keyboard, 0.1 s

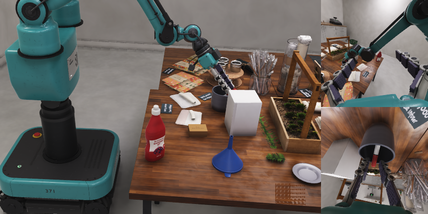R 289 644 1278, 61 75 -27, 40 0 91, 30. L -50 349 1528, 31 7 -95, -85 -42 -31, 116. Camera 745, 2 50 86, 100 -3 0

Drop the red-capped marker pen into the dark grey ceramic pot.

R> a6 r14 w3 z12
